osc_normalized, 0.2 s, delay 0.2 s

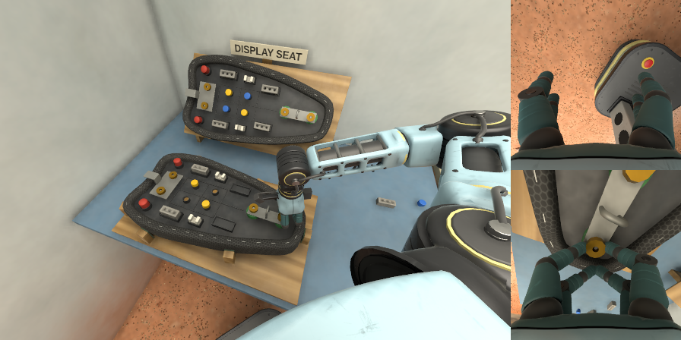R 324 -259 903, -3 -7 -100, 91 -40 0, 20, tips 19 -18 130, 19 18 130, -19 5 126, -19 -6 126. L 64 318 485, 0 0 -100, 48 -88 0, 112, tips 19 66 131, 19 -66 131, -19 -66 131, -19 66 131. Base. Head -29 50. Camera 119 -37 1451, 56 -31 -77, -48 -88 0

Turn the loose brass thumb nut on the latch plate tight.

[-0.010, 0.041, 0.000, -0.001, 0.000, -0.648, 0.90, 0.000, -0.020, 0.013, 0.000, 0.032, 0.019, 0.000, 0.028, 0.020, 0.000, -0.028, 0.020, 0.000, 0.000, 0.000, 0.000, 0.000, 0.000, -1.00, 0.000, 0.000, 0.000, 0.000, 0.000, 0.000, 0.000, 0.000, 0.000, 0.000, 0.000, 0.000, 0.000, 0.000, 0.000, 0.000, 0.000]
